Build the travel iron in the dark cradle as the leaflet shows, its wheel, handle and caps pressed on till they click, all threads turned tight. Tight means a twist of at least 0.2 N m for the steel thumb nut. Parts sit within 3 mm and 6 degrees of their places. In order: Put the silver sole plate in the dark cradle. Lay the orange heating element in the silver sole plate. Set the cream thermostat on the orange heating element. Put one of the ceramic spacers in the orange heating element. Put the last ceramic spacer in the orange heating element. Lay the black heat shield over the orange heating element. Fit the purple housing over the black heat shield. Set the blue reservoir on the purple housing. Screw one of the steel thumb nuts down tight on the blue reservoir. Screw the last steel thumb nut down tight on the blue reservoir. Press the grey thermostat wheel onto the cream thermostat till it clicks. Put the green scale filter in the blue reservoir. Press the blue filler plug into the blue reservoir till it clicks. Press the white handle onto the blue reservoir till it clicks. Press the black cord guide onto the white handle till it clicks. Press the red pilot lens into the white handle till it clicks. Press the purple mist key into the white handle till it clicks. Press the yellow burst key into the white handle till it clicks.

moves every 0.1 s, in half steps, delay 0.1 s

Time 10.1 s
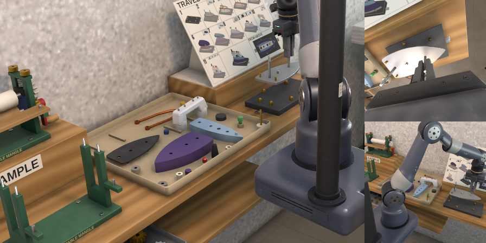C525 R575677728500600500572500569008e578581652

R500518497
hold
hold
hold
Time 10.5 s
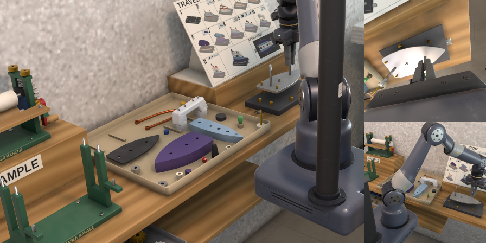C525 R575683728500600500572500569008e578583655

hold
hold
R497498497
R496498496499498501500
R497498497
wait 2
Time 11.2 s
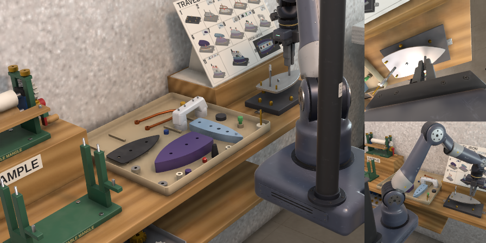C525 R575683728500600500572500570008e578583655

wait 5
R501510499
R503522500499502501500
R504528501
R506526500
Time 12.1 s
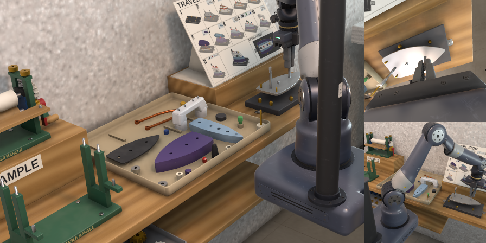C525 R575686728500600500572500569008e578584656

R503522497
R500516497
R499514499
R500512500
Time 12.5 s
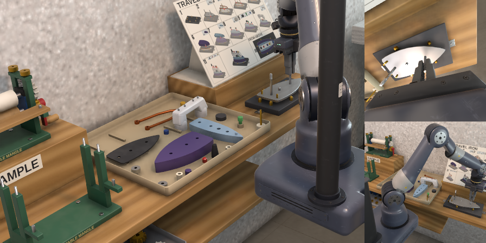C525 R575691729500600499572501569008e578586659

R501506499
hold
hold
R500500497500500500513
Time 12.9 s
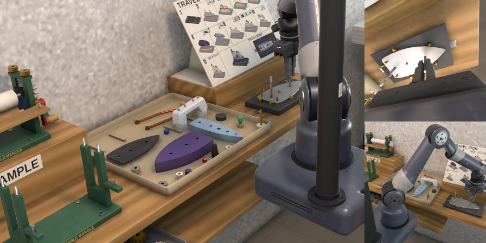C525 R575693729500600500572500569008e578586660

hold
hold
hold
R500492500
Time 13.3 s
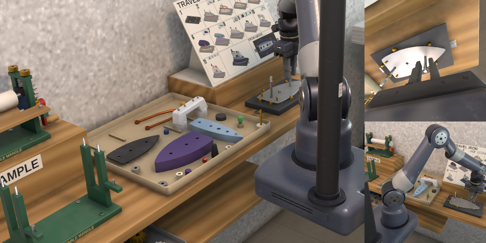C525 R575694729500600500572500569021e578586660

R500476500
R500454497
R499432496
R494434483500496500540
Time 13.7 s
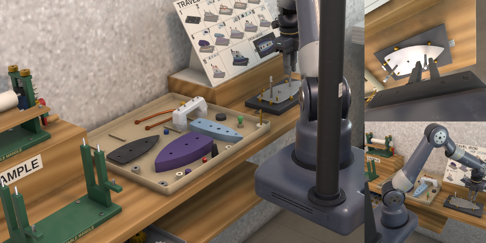C525 R575689729500600500572500569021e578585657

R482460461500488500540
R468484435500478500540
R455496417500470500540
R448500407500466500540
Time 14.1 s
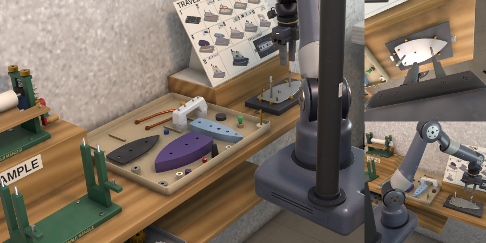C525 R572679721500600500566500575042e577578648

R442502405500466500500
R437502410499466499500
R431502416499466499500
R425502422499466501500
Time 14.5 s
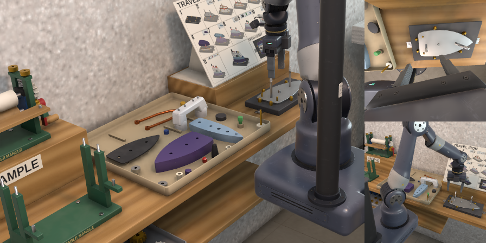C525 R559680701501600500545500590078e573572633

R421502429499468501500
R413502438499468501500
R406504448499466501500
R400504456499466501500
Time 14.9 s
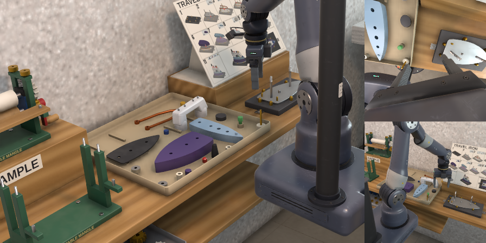C525 R542680685501600500521500598082e570570624

R395502468499466501500
R394502480499466501500
R390504490500466500500
R393504501501466501500
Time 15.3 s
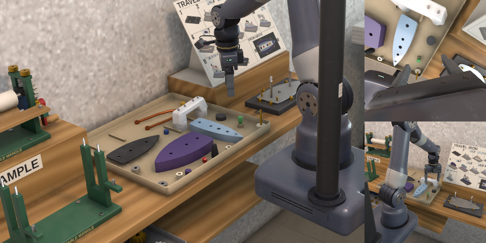C525 R519681677501600500495500600082e562571625

R395502510500468503500
R400502520499468501500
R401502527499468501500
R399502533499468501500
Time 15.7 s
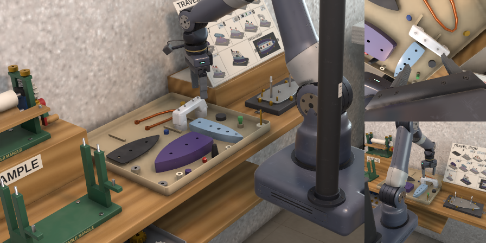C525 R497682678501600500470500595082e549577631

R402500538501468501500
R404502541501468501500
R414510539500470503500
R438532532499478501500
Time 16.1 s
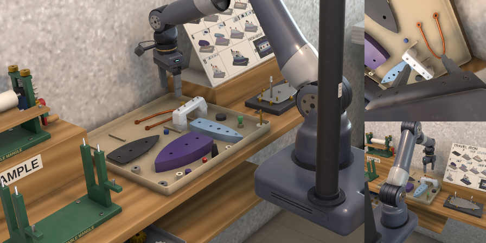C525 R475682686501600500448500585082e534587639

R466562517501488501500
R489570506501496501500
R500556500
R503530500
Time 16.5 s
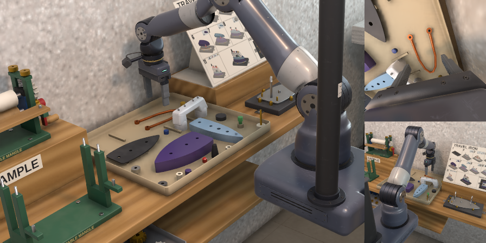C525 R465694690501600500439501579082e526597645

R503512500
R503502500
hold
hold
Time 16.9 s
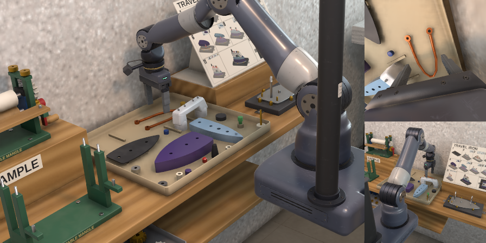C525 R465698691500600500439500579082e525599646

hold
hold
R503498500
R506498500
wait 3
R501506501
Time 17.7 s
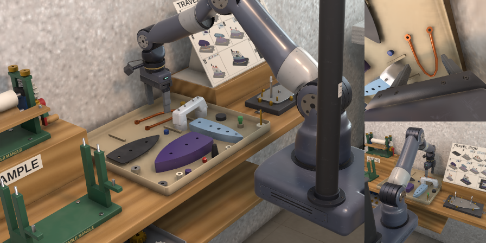C525 R466698691500600500439500579082e525598646

R503516503500498500500
R503522503
R504524501
R503524500
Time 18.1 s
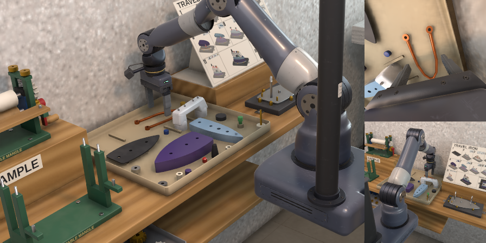C525 R466702691500600500438500579082e524600647

R503522500
R503520500
R503516500
R501508499
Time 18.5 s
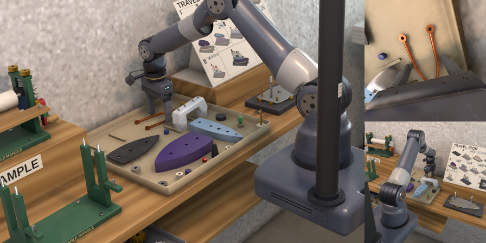C525 R466707691500600500438500579082e523602648

hold
hold
R503498500500500500479
hold
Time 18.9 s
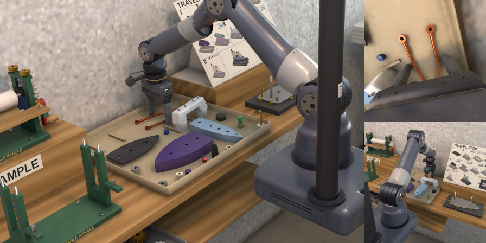C525 R466708691500600500438500579081e522603648

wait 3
R501498499500500500493
R501498499500500500504
hold
hold
R503498500
hold
hold
R503482500
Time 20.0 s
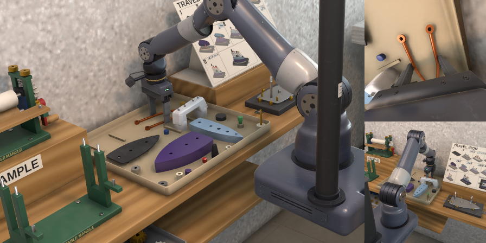C525 R466708691501600500438501579068e522603648

R503462500
R501442499
R501430499
R501422499
